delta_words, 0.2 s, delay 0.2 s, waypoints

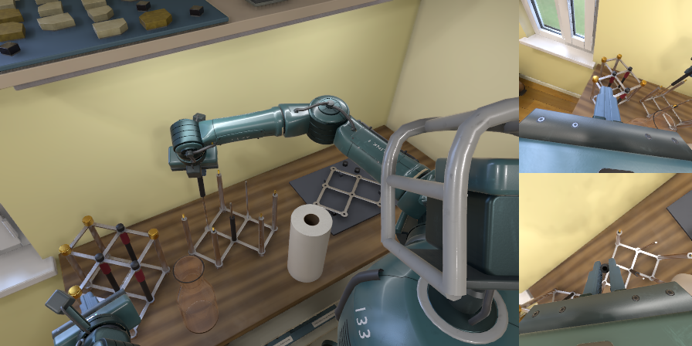R -166 651 695, -4 89 45, 100 1 9, 13. L -300 589 304, -54 49 68, 78 -1 63, 0. Base. Camera 906, -1 69 73, 100 1 0

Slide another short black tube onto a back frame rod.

R down 69 tipaway 0 close 6 L right 0 B500501500
